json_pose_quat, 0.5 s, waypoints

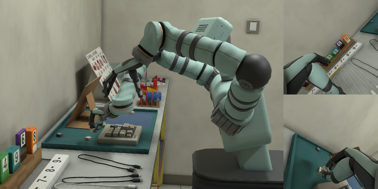R 605 -87 76, 28 -25 -93, 69 -62 37, 13, tips 13 25 104, 17 51 105, 3 52 106. L 438 351 316, 0 0 -100, -100 0 0, 81, tips 13 10 103, 18 -89 104, 3 -90 105. Base. Camera 278 1694 616, 8 -97 -22, -100 -9 3
{"right": {"position": [0.605, -0.087, 0.076], "rotation": [0.175, 0.897, 0.398, 0.076], "gripper": 0.013, "thumb": [0.013, 0.025, 0.104], "index": [0.017, 0.051, 0.105], "middle": [0.003, 0.052, 0.106]}, "left": {"position": [0.438, 0.351, 0.316], "rotation": [0.002, 0.708, -0.707, 0.000], "gripper": 0.081, "thumb": [0.013, 0.010, 0.103], "index": [0.018, -0.089, 0.104], "middle": [0.003, -0.090, 0.105]}, "base": [0.000, 0.000, 0.000]}

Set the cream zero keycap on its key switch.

{"right": {"position": [0.480, -0.120, 0.074], "rotation": [0.203, 0.977, 0.058, 0.011], "gripper": 0.000, "thumb": [0.013, 0.029, 0.104], "index": [0.018, 0.048, 0.105], "middle": [0.004, 0.050, 0.105]}, "left": {"position": [0.439, 0.350, 0.316]}}
